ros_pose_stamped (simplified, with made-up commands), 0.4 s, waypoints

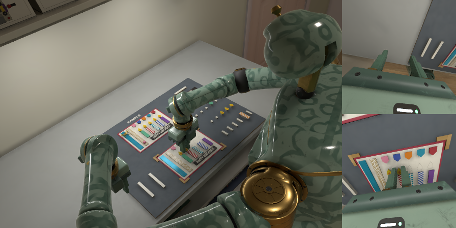R 446 -55 21, 0 0 -100, -22 -97 0, 13. L 494 270 109, 0 0 -100, -26 -96 0, 60. Base. Camera 35 591 893, 43 -60 -67, -85 -51 -8
right_pose: {position: {x: 0.4465, y: -0.0555, z: 0.0207}, orientation: {x: -0.994, y: 0.113, z: 0.001, w: 0.001}}
right_gripper: {position: 0.0127}
left_pose: {position: {x: 0.4936, y: 0.2698, z: 0.1093}, orientation: {x: 0.991, y: -0.133, z: 0.000, w: 0.002}}
left_gripper: {position: 0.0598}
base: {forward: 0.0000, left: 0.0000, turn_left: 0.000}

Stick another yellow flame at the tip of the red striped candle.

right_pose: {position: {x: 0.4471, y: -0.0556, z: 0.0223}, orientation: {x: -0.993, y: 0.117, z: -0.001, w: 0.000}}
right_gripper: {position: 0.0157}
left_pose: {position: {x: 0.4937, y: 0.2696, z: 0.1093}, orientation: {x: 0.992, y: -0.129, z: -0.002, w: 0.001}}
base: {forward: 0.0002, left: 0.0004, turn_left: 0.000}
